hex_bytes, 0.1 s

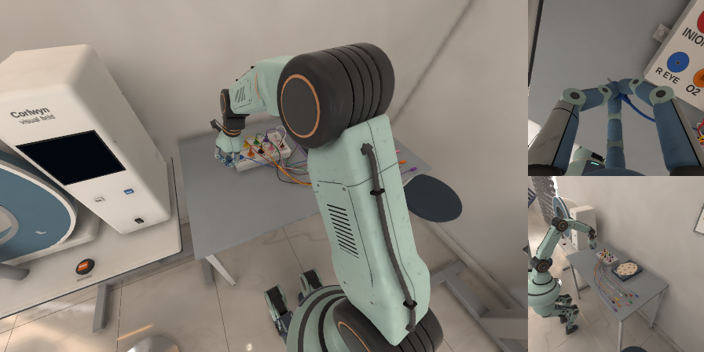R -141 521 480, -25 97 2, 92 23 31, 3, tips 0 -4 144, 11 5 146, -11 4 146. Base. Head -22 52. Camera 629, 0 79 62, 100 0 0

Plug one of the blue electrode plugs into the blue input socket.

84B8297EC70F8027D7FFF800800800800800800800800800800800800800800
